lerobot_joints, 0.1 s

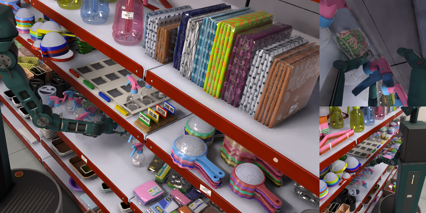R joints -31 16 59 63 -58 -13, 488 397 107, 60 76 -24, 75 -44 49, 73, tips 0 -28 153, 63 37 152, -29 17 154. Torso joints 527. Base. Camera 940 -1126 1315, -14 82 -56, 96 25 12
{"j1.pos": -30.5, "j2.pos": 16.2, "j3.pos": 59.4, "j4.pos": 63.4, "j5.pos": -58.0, "j6.pos": -13.2, "grip.pos": 49, "thumb_x.pos": 0.0, "thumb_y.pos": -27.5, "thumb_z.pos": 152.6, "index_x.pos": 63.4, "index_y.pos": 36.6, "index_z.pos": 152.3, "middle_x.pos": -29.3, "middle_y.pos": 16.9, "middle_z.pos": 153.7, "t1.pos": 527.2, "forward.pos": 0.0, "left.pos": 0.0, "turn_left.pos": 0.0}

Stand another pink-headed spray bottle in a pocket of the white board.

{"j1.pos": -30.5, "j2.pos": 16.2, "j3.pos": 59.5, "j4.pos": 63.3, "j5.pos": -58.0, "j6.pos": -13.2, "grip.pos": 46, "thumb_x.pos": 0.0, "thumb_y.pos": -25.5, "thumb_z.pos": 152.2, "index_x.pos": 64.0, "index_y.pos": 36.4, "index_z.pos": 152.4, "middle_x.pos": -24.2, "middle_y.pos": 13.9, "middle_z.pos": 153.8, "t1.pos": 527.2, "forward.pos": 0.3, "left.pos": 0.0, "turn_left.pos": 0.0}
